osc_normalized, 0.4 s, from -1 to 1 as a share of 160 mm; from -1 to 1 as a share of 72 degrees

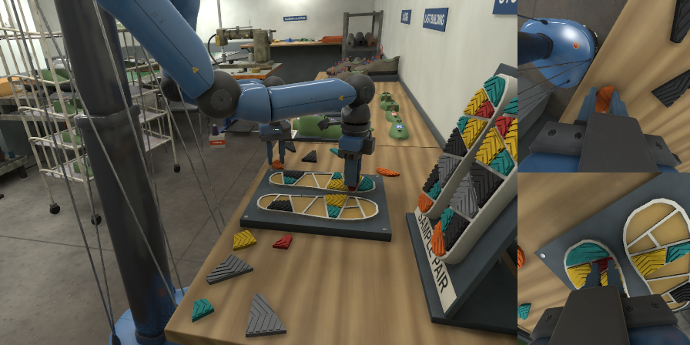R 535 34 46, 0 0 -100, -30 -95 0, 16. L 298 209 15, 0 0 -100, 92 38 0, 28. Base. Camera 525 -781 432, -25 88 -41, 97 26 -5

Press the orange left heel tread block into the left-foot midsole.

[0.005, 0.009, -0.007, 0.000, 0.000, 0.000, 0.66, 0.002, 0.001, 0.121, 0.000, 0.000, 0.000, 0.63, 0.000, 0.000, 0.000]
